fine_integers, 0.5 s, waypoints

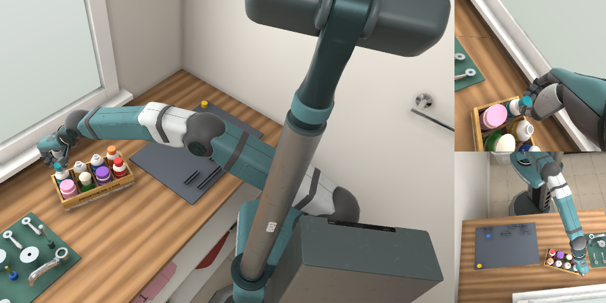R 247 755 128, 0 0 -100, 26 96 0, 20, tips 15 28 124, 23 63 126, 6 63 125. Base. Camera -402 282 1013, 67 -3 -75, 8 -99 11
24679,75496,12752,-4163,-31118,-67,1974,1466,2818,12414,2348,6253,12555,620,6331,12541,0,0,0

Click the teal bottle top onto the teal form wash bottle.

24623,75466,11306,-4253,-31115,-57,545,1619,3707,12208,2263,5681,12376,611,5883,12390,14,1,3
